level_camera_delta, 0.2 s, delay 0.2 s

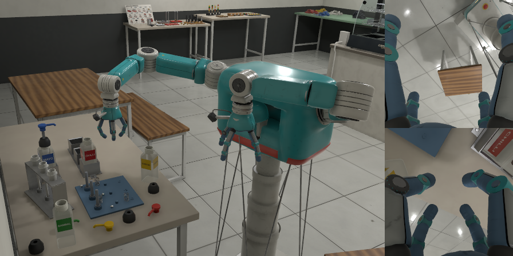R -307 637 1412, 0 100 1, -29 -1 96, 46, tips 0 -30 123, 30 0 123, 0 30 123, -30 0 123. L 155 520 1056, 0 100 -1, -70 1 72, 126, tips 0 73 123, 73 0 123, 0 -73 123, -73 0 123. Base. Camera 825, 1 39 92, 100 -2 0

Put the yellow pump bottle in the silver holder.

R568503485500423499502t500499500i500500500m500501500r499500500 L500500500
